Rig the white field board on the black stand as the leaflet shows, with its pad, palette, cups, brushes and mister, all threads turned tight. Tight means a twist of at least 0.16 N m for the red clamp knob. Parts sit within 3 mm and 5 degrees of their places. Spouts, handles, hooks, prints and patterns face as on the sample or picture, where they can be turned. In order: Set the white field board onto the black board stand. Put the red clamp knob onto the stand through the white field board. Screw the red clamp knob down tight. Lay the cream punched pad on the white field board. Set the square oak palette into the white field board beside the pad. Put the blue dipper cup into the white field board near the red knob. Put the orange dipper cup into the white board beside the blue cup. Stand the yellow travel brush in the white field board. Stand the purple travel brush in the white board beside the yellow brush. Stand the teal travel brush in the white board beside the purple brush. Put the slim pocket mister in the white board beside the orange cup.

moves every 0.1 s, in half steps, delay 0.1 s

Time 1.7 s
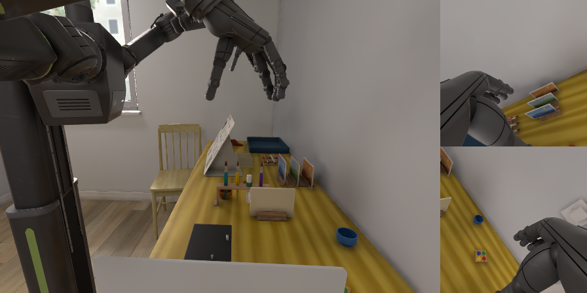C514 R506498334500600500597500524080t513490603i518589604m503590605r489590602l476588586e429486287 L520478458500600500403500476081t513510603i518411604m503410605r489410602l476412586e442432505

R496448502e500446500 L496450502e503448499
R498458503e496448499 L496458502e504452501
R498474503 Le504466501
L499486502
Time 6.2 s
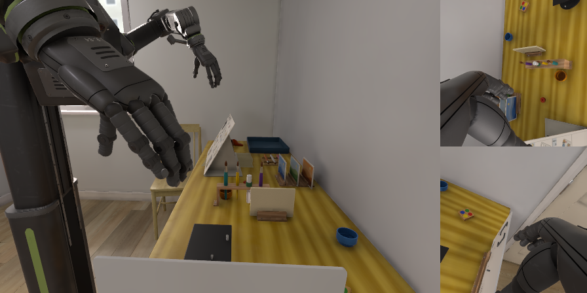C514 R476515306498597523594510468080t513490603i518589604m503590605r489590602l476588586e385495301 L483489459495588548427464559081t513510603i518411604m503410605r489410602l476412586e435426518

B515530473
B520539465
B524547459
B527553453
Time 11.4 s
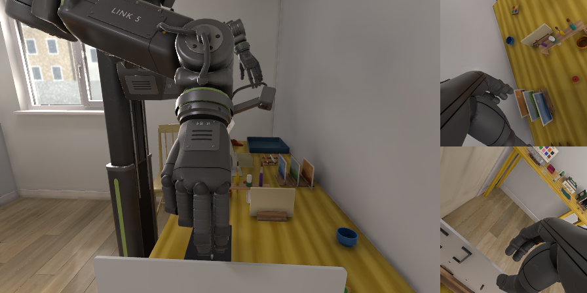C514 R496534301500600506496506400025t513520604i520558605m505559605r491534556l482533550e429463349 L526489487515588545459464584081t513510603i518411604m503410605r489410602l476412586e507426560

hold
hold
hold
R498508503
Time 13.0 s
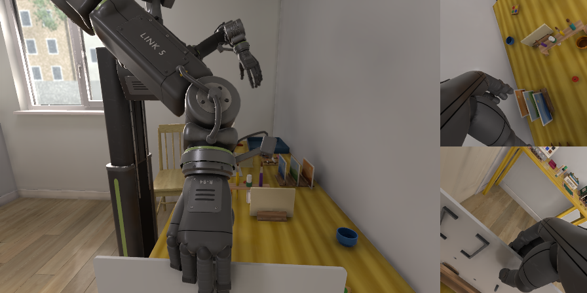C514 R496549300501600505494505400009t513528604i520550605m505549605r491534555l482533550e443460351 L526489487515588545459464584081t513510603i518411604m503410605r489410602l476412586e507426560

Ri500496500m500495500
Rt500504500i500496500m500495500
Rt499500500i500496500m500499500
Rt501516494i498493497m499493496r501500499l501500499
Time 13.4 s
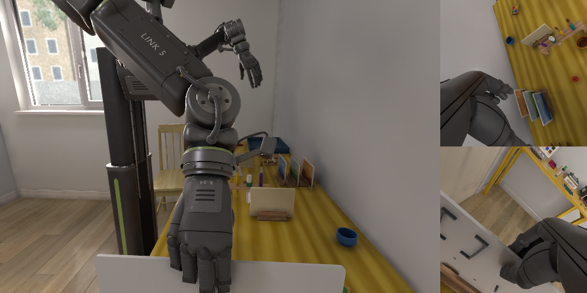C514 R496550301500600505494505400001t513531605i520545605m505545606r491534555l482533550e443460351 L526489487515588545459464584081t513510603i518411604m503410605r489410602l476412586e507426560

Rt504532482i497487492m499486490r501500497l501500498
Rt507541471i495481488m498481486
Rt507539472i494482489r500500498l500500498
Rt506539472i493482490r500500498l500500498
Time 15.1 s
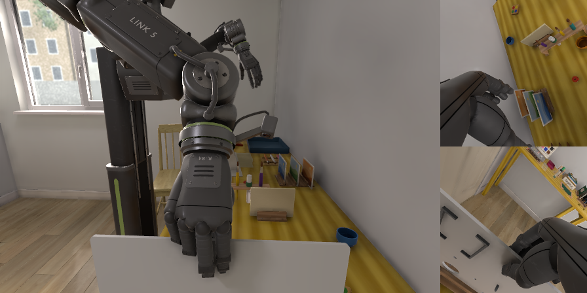C514 R496541301502600507493507400000t513534603i519544605m505544605r491535548l482534544e436458350 L526489487515588545459464584081t513510603i518411604m503410605r489410602l476412586e507426560

R484432520532516478500
R483438525536518476500
R483444532538518472500
R479452539538518472500e443596513
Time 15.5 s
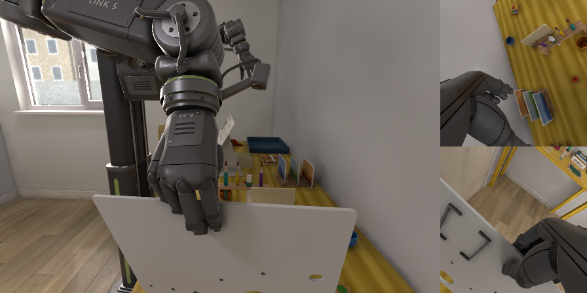C514 R495530303514597522486524404000t513534603i519545605m505544605r492535547l482535543e424465349 L526489487515588545459464584081t513510603i518411604m503410605r489410602l476412586e507426560

R473460547538518472500e448568513
R468464551538518472500e445532514
R466468554537518474500t506537474i495478487r500501499e442510514
R465472556537520474500e441504516
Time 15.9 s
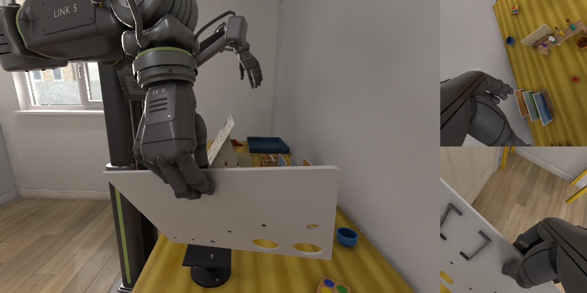C514 R492523310532587539483545413000t513534603i519545605m505544605r492535547l482535543e415478351 L526489487515588545459464584081t513510603i518411604m503410605r489410602l476412586e507426560

R466478557537520474500e442510519
R467486560538520472500e441522523
R468492563538518472500e439534529
R466500564538520472500e439538534
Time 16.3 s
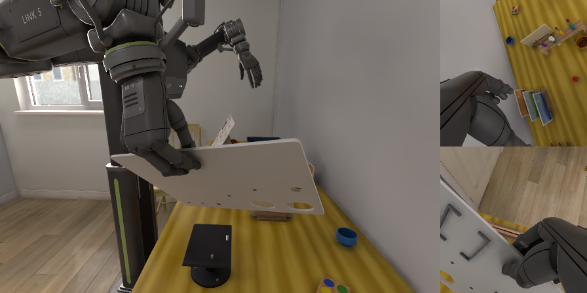C514 R487519321550569551482566427000t513534603i520545605m505544605r492536547l482535543e402482356 L526489487515588545459464584081t513510603i518411604m503410605r489410602l476412586e507426560

R466504564538520472500e437542540
R466510564535524473500e438546545
R468516565532526474500e438552552
R468522565530530474500e437556561
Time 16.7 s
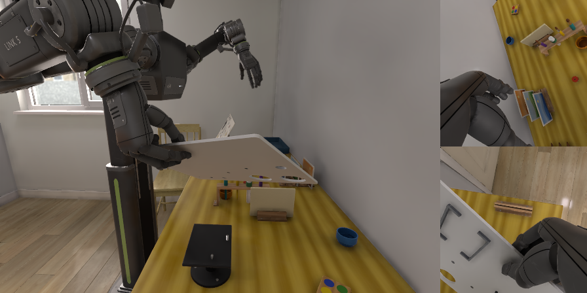C514 R483519329564552556485580442000t513534603i520545605m505544605r492536547l482535543e395487361 L526489487515588545459464584081t513510603i518411604m503410605r489410602l476412586e507426560

R468528565527532475500e436558570
R469532564527534475500
R470536562527536475500e447568585
R474542557527536475500e456570591
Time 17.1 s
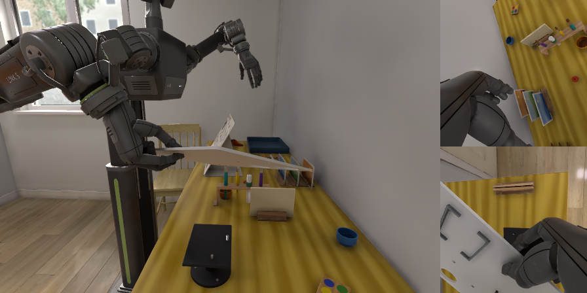C514 R479523339579534550489590457000t513534603i520545605m505544605r492536547l482535543e384496371 L526489487515588545459464584081t513510603i518411604m503410605r489410602l476412586e507426560

R476546554525534473500e462568595
R478550550524534475500e468562597
R478554548524536475500
R480558544526536476500
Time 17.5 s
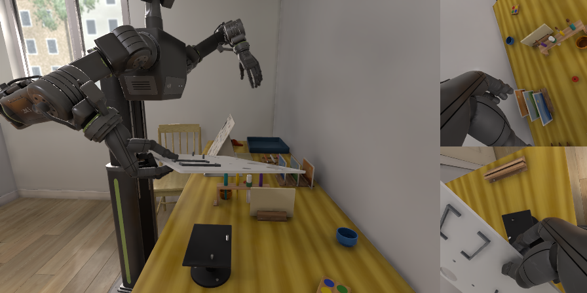C514 R475530347592516537495596472000t513534603i520544605m505544605r492536547l482535543e378507386 L526489487515588545459464584081t513510603i518411604m503410605r489410602l476412586e508426560

R483560539526536476500
R488564533524534475500
R489566527524534475500
R492566523524534475500
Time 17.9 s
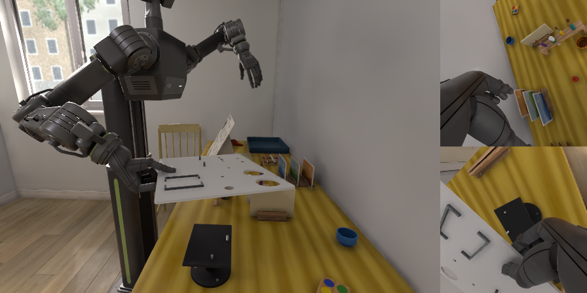C514 R473539352598499519503599486000t513534603i520544605m505544605r492536547l482535543e375516402 L526489487515588545459464584081t513510603i518411604m503410605r489410602l476412586e508426560

R494562520523532477500e513534574
R494552516519528482500e511524556
R497538512513520487500
R496522509507512493500
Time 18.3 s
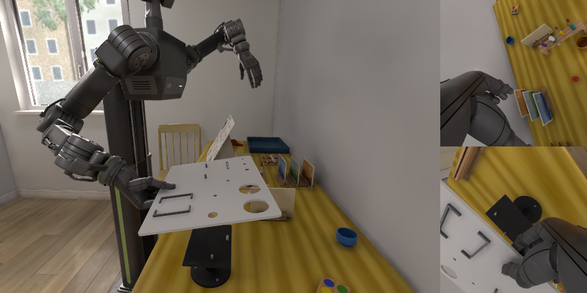C514 R472549355599485500515599496000t513534603i520544605m505544605r492536547l482535543e378522414 L526489487515588545459464584081t513510603i518411604m503410605r489410602l476412586e508426560

R497510505
hold
hold
Rt506536475
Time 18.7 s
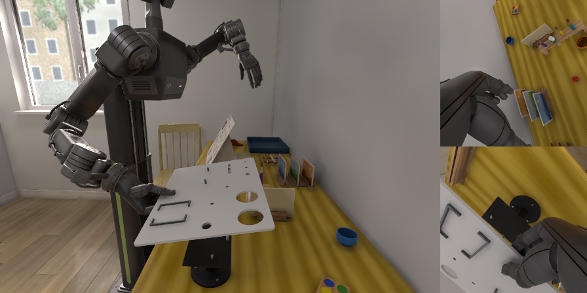C514 R472552355598483494517598499000t513534603i520544605m505544605r492536547l482535543e378524417 L526489487515588545459464584081t513510603i518411604m503410605r489410602l476412586e508426560

hold
hold
hold
hold
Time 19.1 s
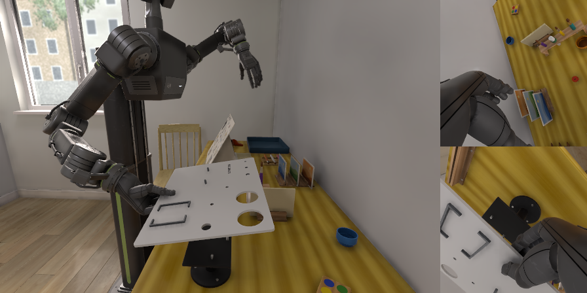C514 R472552355598483494517598499000t513534603i520544605m505543605r492536547l482535543e378524417 L526489487515588545459464584081t513510603i518411604m503410605r489410602l476412586e508426560

R498500499
hold
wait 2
R499498502
hold
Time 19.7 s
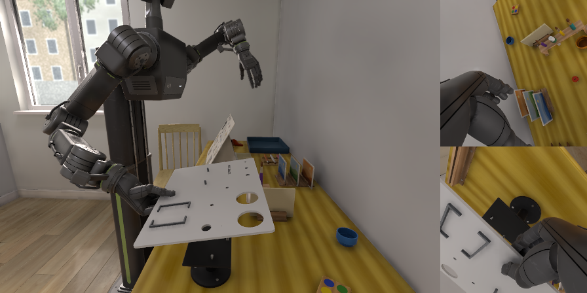C514 R472552355598483494517598499000t513534603i520544605m505543605r492536547l482535543e378524417 L526489487515588545459464584081t513510603i518411604m503410605r489410602l476412586e508426560

hold
R499512502498500503500
R499530502496502509500
R498556503494502520500e496494485
R498576503492504526500e496494481
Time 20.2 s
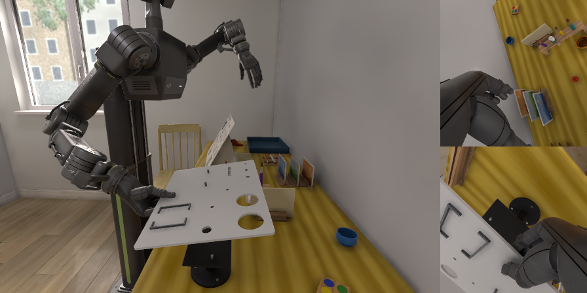C514 R472554355599484494516599498000t513534603i520544605m505543605r492536547l482535543e379524417 L526489487515588545459464584081t513510603i518411604m503410605r489410602l476412586e508426560

R497584505490502525500
R495582504492502519500
R493568503e509506490
R494554501
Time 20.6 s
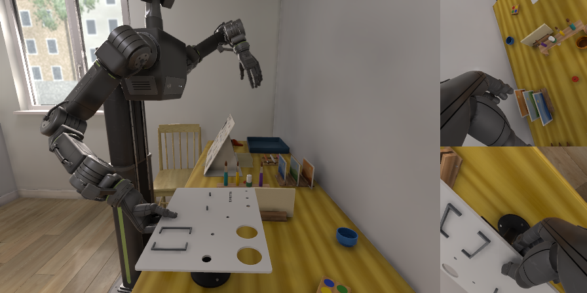C514 R472567355600497493503600493000t513534603i520544605m505543605r492536547l482535543e379524415 L526489487515588545459464584081t513510603i518411604m503410605r489410602l476412586e508426560

R497536501
R500522500
R503512502t505536476
R506506502
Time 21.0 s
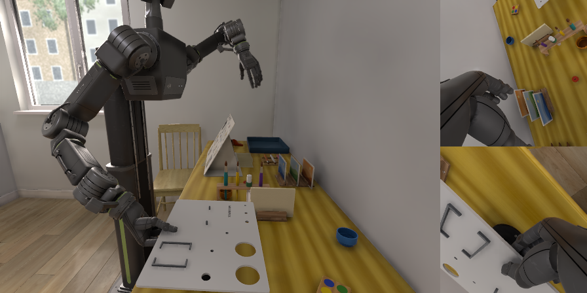C514 R471574355600499493501600492000t513534603i520544605m505543605r492536547l482535543e381525414 L526489487515588545459464584081t513510603i518411604m503410605r489410602l476412586e508426560

R506504502
R504504501
R503504502
R501506503
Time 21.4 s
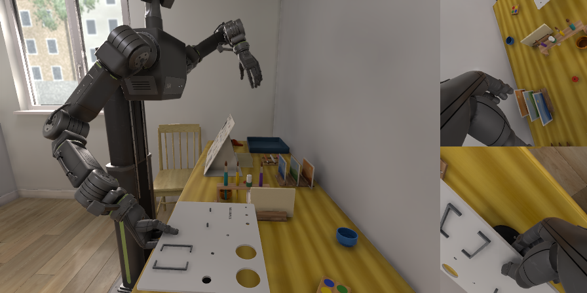C514 R472575355600499493500600492000t513534603i520544605m505543605r492536547l482535543e381526414 L526489487515588545459464584081t513510603i518411604m503410605r489410602l476412586e508426560

R499506502
R496506502
R494504501
hold
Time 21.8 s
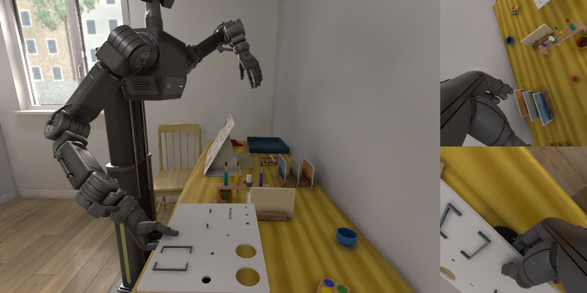C514 R472577355600499493501600492000t513534603i520544605m505543605r492536547l482535543e382526414 L526489487515588545459464584081t513510603i518411604m503410605r489410602l476412586e507426560

hold
R496500502
hold
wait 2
R499498502
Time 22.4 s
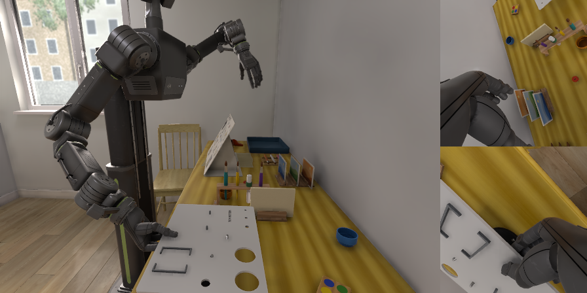C514 R471577355600499493500600493000t513534603i520544605m505543605r492536547l482535543e382526414 L526489487515588545459464584081t513510603i518411604m503410605r489410602l476412586e507426560

hold
R500498500500500500500t502529484i496483491m499485491
Rt500511496i499494497m500495497
R502498501497500501500t500499500i500501500m500501500
R499498502500500500500
Rt500499500i500502500m500502500
Rt500499500i500502500m500502500
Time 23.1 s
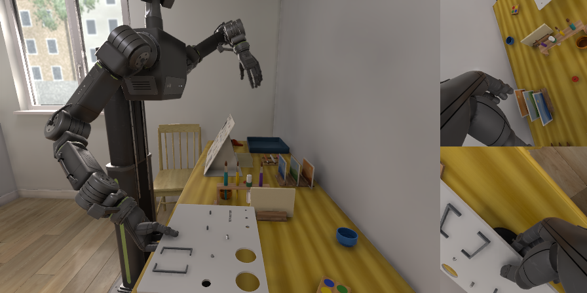C514 R471577355600499493500600492001t513531604i520546605m505545605r492536547l482535543e382526414 L526489487515588545459464584081t513510603i518411604m503410605r489410602l476412586e508426560

R496500502t500495500i500506500m500507500r500499501l500500501
R486500503t500489500i500511500m500512500
R472498503r500500504l500498504
R454496503r500499504l500499503
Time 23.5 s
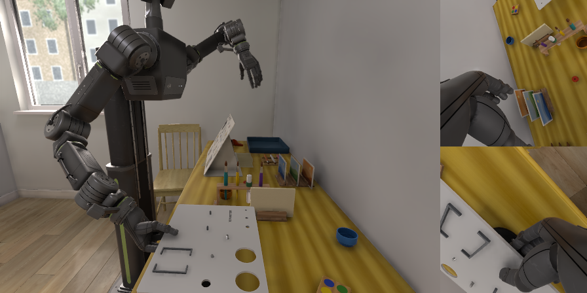C514 R471577356600499493500600493013t513526604i520552605m505552605r492535547l482535543e382526414 L526489487515588545459464584081t513510603i518411604m503410605r489410602l476412586e507426560

R442490504r500499506l501499504
R443474505l501499503
R452454506498498499500r500500503
R472432510495494497500r500500502l500500501
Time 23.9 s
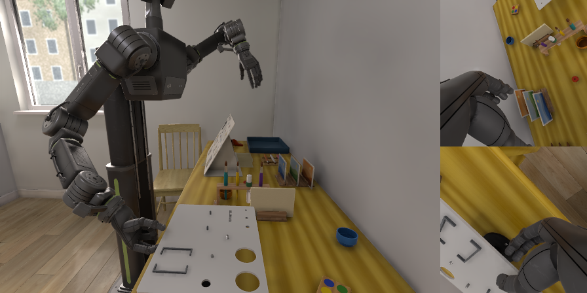C514 R463576356600499493500600493025t513520604i520558605m505558605r492534554l482533548e378523417 L526489487515588545459464584081t513510603i518411604m503410605r489410602l476412586e508426560

R490418515489488495500t500497500i500504500m500504500l500500501
R506414523481480492500t500493500i500507500m500508500
R516416530476472489500
R521418536471468485500
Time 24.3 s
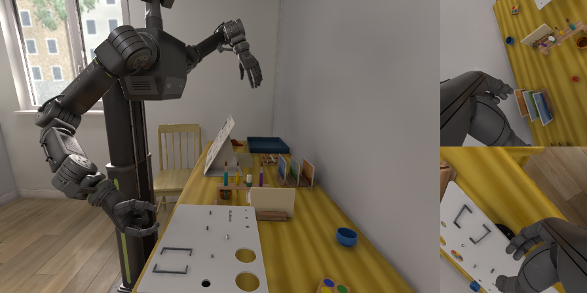C514 R460564358600497498502599488032t513517604i520562605m505562605r492534555l482533550e372518419 L526489487515588545459464584081t513510603i518411604m503410605r489410602l476412586e508426560

R525420538470464484500m500501500
R525422541467464485500
R527426542467462485500
R530432549465462484500
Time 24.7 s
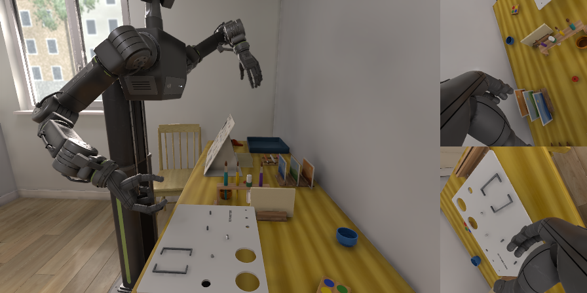C514 R464551364598492517513596474040t513513604i520565605m505566605r492534555l482533550e370516420 L526489487515588545459464584081t513510603i518411604m503410605r489410602l476412586e508426560

R534442554468462483500
R540452563468464483500
R542460570468464483500
R545466573467464485500
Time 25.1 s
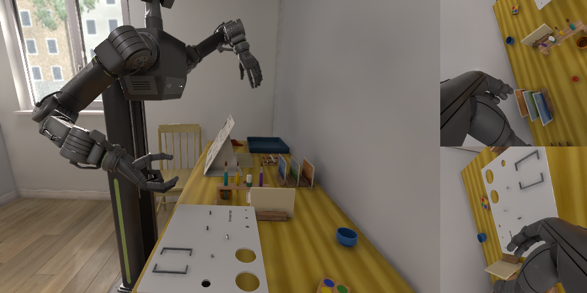C514 R469542373592489539527588461040t513513604i520565605m505566605r492534555l482533550e370516420 L526489487515588545459464584081t513510603i518411604m503410605r489410602l476412586e508426560

R545468576467462485500
R547470577467462485500
R547472577467462485500
R547476577467464485500
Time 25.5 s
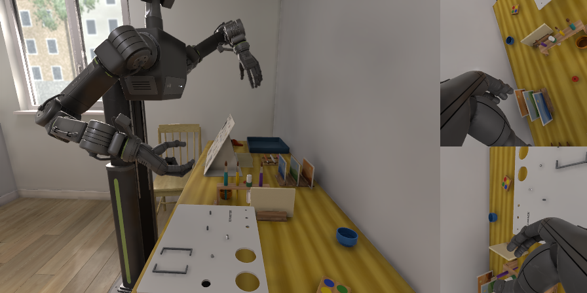C514 R476537386581491558543577453040t513513604i520565605m505566605r492534555l482533550e372518420 L526489487515588545459464584081t513510603i518411604m503410605r489410602l476412586e507426560

R548482578467464485500
R547488580467464485500
R549492581467462485500
R549494581467462485500
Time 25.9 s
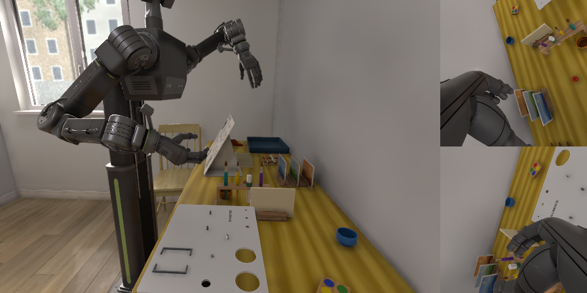C514 R484534399567497574559564450040t513513604i520565605m505566605r492534555l482533550e376521417 L526489487515588545459464584081t513510603i518411604m503410605r489410602l476412586e507426560

R549496581468462486500
R549498581467464488500
R548500583465466488500
R548504583462470492500
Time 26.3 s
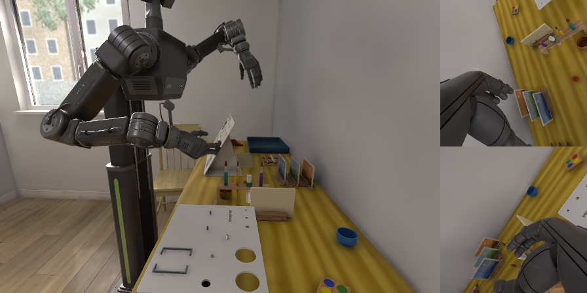C514 R492534412550507586573550454040t513513604i520565605m505566605r492534555l482533550e382525411 L526489487515588545459464584081t513510603i518411604m503410605r489410602l476412586e507426560

R548510583457474495500
R546514582455476499500
R546516582454478500500
R546516582454478500500e579542505
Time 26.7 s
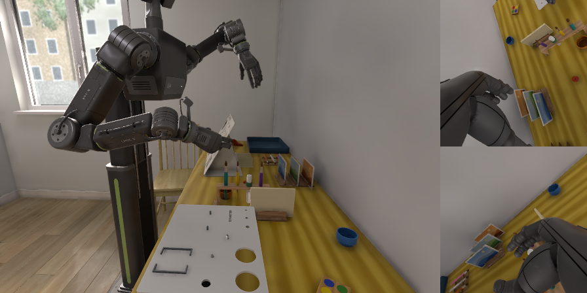C514 R499536426536525590582537457040t513513604i520565605m505566605r492534555l482533550e390530407 L526489487515588545459464584081t513510603i518411604m503410605r489410602l476412586e507426560

R546518582453480502500
R546520582453480502500
R545526581451480501500
R542534577451480501500
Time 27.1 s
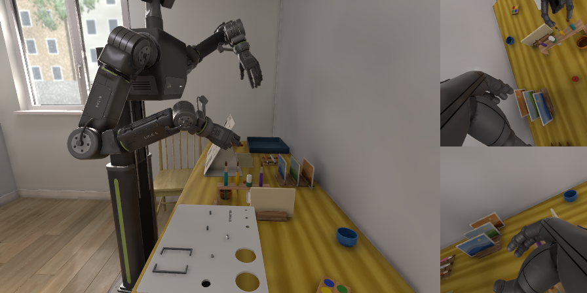C514 R507540439526547584587527458040t513513604i520565605m505566605r492534555l482533550e403537409 L526489487515588545459464584081t513510603i518411604m503410605r489410602l476412586e507426560

R540540573454478500500
R539546572454478500500e578520516
R539548572454478500500e583514503
R537550571451480501500e583510505
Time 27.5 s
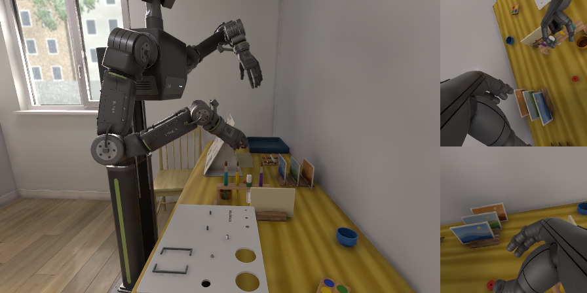C514 R513547450516568572592517463040t513513604i520565605m505566605r492534555l482533550e416542412 L526489487515588545459464584081t513510603i518411604m503410605r489410602l476412586e507426560

R536552568451480501500e587506500
R532558563454480500500e583502498
R530564556454478500500e576500505
R524572547454478500500e569496505
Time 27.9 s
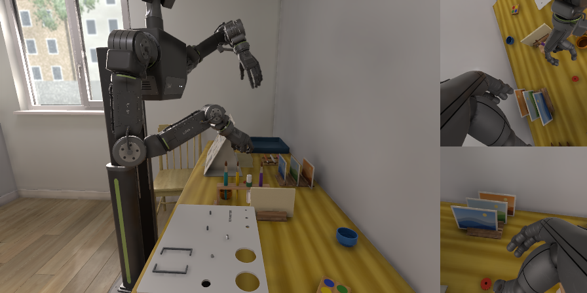C514 R519556461508585553595509471040t513513604i520565605m505566605r492534555l482533550e429543413 L526489487515588545459464584081t513510603i518411604m503410605r489410602l476412586e507426560

R518578541454478500500e568494500
R515584534454480500500e563492504
R515586532454480500500
R514584529454480500500
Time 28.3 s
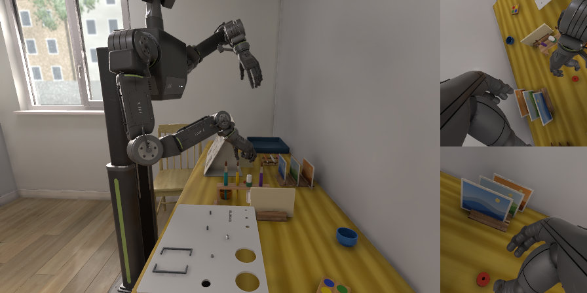C514 R523569468503595530598503481040t513513604i520565605m505566605r492534555l482533550e440542413 L526489487515588545459464584081t513510603i518411604m503410605r489410602l476412586e507426560

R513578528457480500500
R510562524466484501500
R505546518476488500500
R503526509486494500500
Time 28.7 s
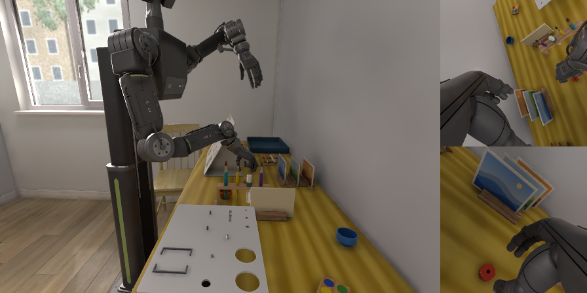C514 R525582471501600506600500491040t513513604i520565605m505566605r492534555l482533550e446542418 L526489487515588545459464584081t513510603i518411604m503410605r489410602l476412586e507426560

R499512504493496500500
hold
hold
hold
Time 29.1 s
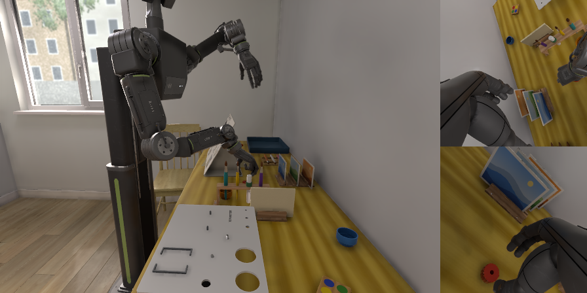C514 R526585473500600500600500494040t513513604i520565605m505566605r492534555l482533550e448541420 L526489487515588545459464584081t513510603i518411604m503410605r489410602l476412586e507426560

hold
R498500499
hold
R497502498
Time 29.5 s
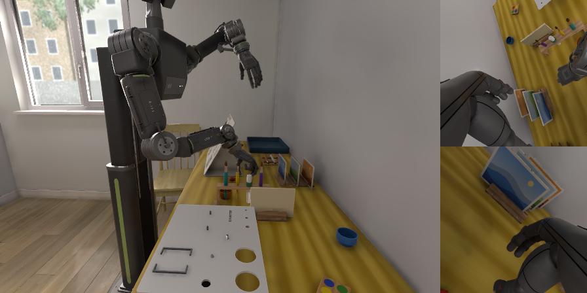C514 R526585473500600500600500494040t513513604i520565605m505566605r492534555l482533550e448541420 L526489487515588545459464584081t513510603i518411604m503410605r489410602l476412586e507426560

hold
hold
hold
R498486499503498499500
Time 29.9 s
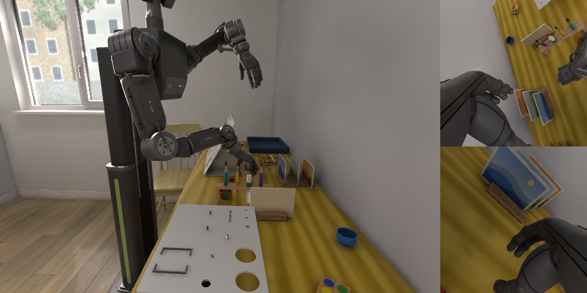C514 R526586472500600500600500494040t513513604i520565605m505566605r492534555l482533550e448541420 L526489487515588545459464584081t513510603i518411604m503410605r489410602l476412586e507426560

R496470499508492498500
R492444502515484496500
R485422504522478496500e497494450
R476410510528472495500
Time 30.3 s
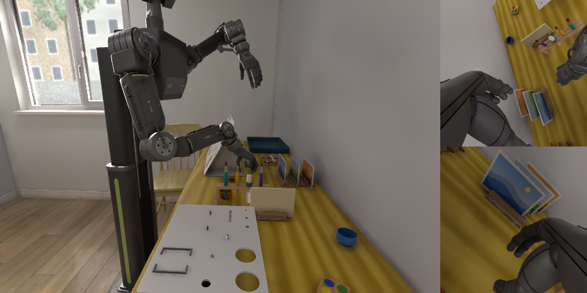C514 R525580473501600505600499499040t513513604i520565605m505566605r492534555l482533550e448541418 L526489487515588545459464584081t513510603i518411604m503410605r489410602l476412586e507426560

R463410519529468493500
R449434529522466496500
R441466537512464496500
R440514539497464498500
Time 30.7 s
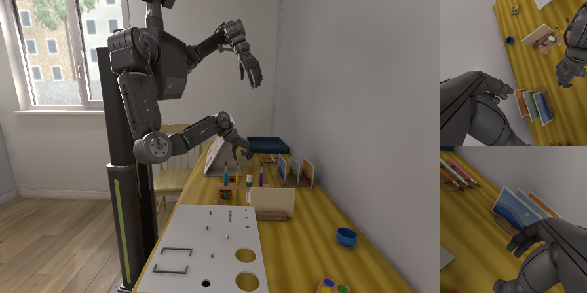C514 R520568476502598519599495516040t513513604i520565605m505566605r492534555l482533550e446540409 L526489487515588545459464584081t513510603i518411604m503410605r489410602l476412586e507426560

R447552536482466498500
R459580528474466499500
R473590523471468500500
R484580513476474500500
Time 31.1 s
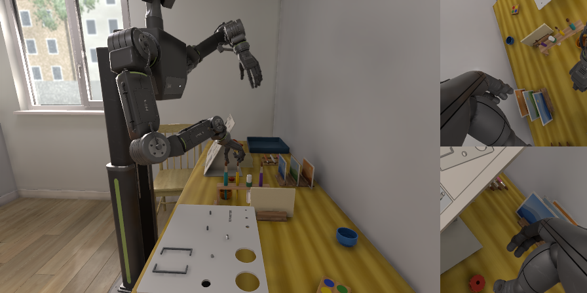C514 R512576482500599510594496535040t513513604i520565605m505566605r492534555l482533550e444540408 L526489487515588545459464584081t513510603i518411604m503410605r489410602l476412586e507426560

R490560508481482499500
R493536503
hold
R497506501498498499500
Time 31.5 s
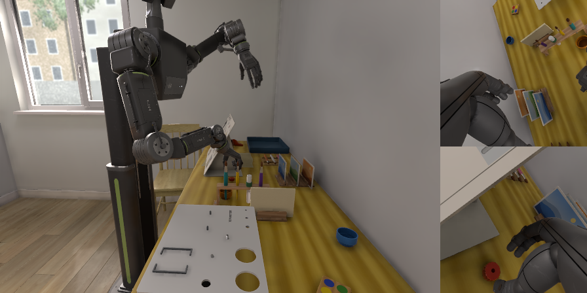C514 R511585483500600500590500544040t513513604i520565605m505566605r492534555l482533550e446541410 L526489487515588545459464584081t513510603i518411604m503410605r489410602l476412586e507426560

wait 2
R498498499
R498500499
R498508499
R497520501
